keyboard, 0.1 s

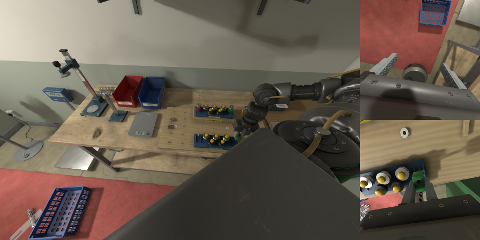R 331 596 366, 0 100 0, 100 0 -10, 23. L -866 485 -124, -2 100 1, 9 -1 100, 110. Base. Head -32 52. Camera 703, -1 78 63, 100 1 0

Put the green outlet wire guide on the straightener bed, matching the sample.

R> f3 x11
